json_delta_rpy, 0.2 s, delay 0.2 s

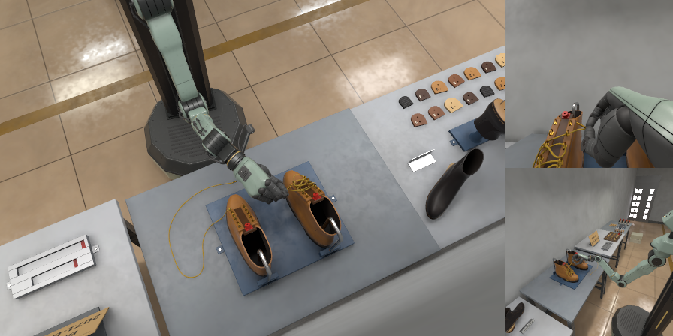R 743 268 174, 43 71 -56, 82 -4 57, 0, tips 22 48 128, 25 63 131, 9 54 76, -14 52 67. Camera 1082 100 1236, -38 8 -92, 23 97 -2

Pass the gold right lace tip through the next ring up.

{"arm": {"position": {"x": 2.1, "y": -4.1, "z": 21.1}, "rotation": {"roll": -1.6, "pitch": -0.8, "yaw": -0.2}}}
